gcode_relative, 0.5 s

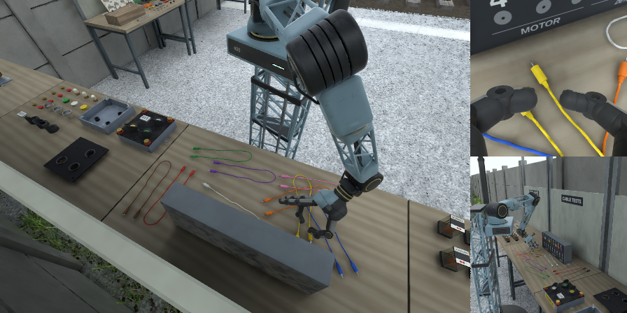R 401 514 55, 65 -18 -74, -16 -98 10, 23, tips 0 -24 158, 30 123 159, 0 22 160, -30 124 157. Camera 778 549 855, -43 -46 -78, -71 71 -3

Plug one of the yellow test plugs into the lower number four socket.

G91 G1 X17.9 Y1.7 Z-15.9 A1.3 B3.9 C3.7 S25.2
M100 (thumb) 0.0 -1.1 -0.1
M100 (middle) 0.0 0.9 -0.9
